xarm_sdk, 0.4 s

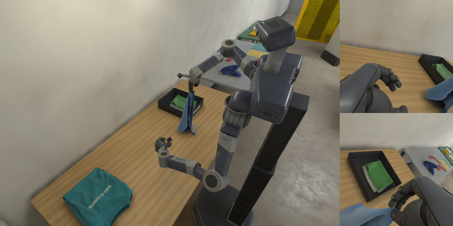R 498 -154 1231, 0 0 -100, 50 -86 0, 1, tips 12 40 123, 24 55 125, 7 57 125, -10 43 56, -22 42 51. L 462 207 1038, -1 -84 -54, -100 1 0, 36, tips 15 -21 124, 24 -72 125, 6 -72 125, -10 -40 66, -22 -39 60. Base. Camera -24 888 1987, 43 -63 -64, -83 -56 0
right.set_servo_cartesian([497.9, -153.7, 1230.8, 180.0, 0.0, 30.2])
right.set_gripper_position(7)
right.move_thumb(12.0, 40.2, 122.9)
right.move_index(23.9, 55.0, 125.0)
right.move_middle(6.5, 57.0, 125.0)
right.move_ring(-10.1, 43.1, 55.9)
right.move_little(-21.9, 41.8, 50.7)
left.set_servo_cartesian([462.4, 207.4, 1037.7, 179.7, -57.4, -90.1])
left.set_gripper_position(319)
left.move_thumb(14.9, -21.1, 124.4)
left.move_index(23.8, -71.8, 125.3)
left.move_middle(6.2, -72.4, 125.1)
left.move_ring(-9.8, -40.2, 66.5)
left.move_little(-21.5, -38.8, 59.9)
base.move(0.0, 0.0, 0.0)

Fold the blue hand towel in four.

right.set_servo_cartesian([496.8, -105.8, 1205.2, 180.1, -0.1, 30.3])
right.set_gripper_position(0)
right.move_thumb(16.8, 55.6, 116.7)
right.move_index(21.8, 45.7, 121.3)
right.move_middle(5.7, 48.1, 120.8)
right.move_ring(-10.0, 42.7, 55.9)
right.move_little(-21.5, 41.6, 50.9)
left.set_servo_cartesian([466.5, 192.9, 1017.3, 179.4, -60.6, -89.8])
left.set_gripper_position(318)
left.move_thumb(14.9, -21.7, 124.4)
left.move_index(23.9, -72.3, 125.3)
left.move_middle(6.1, -72.3, 125.1)
left.move_ring(-9.9, -40.9, 65.9)
left.move_little(-21.4, -38.9, 60.3)
base.move(0.0, 0.1, 0.0)
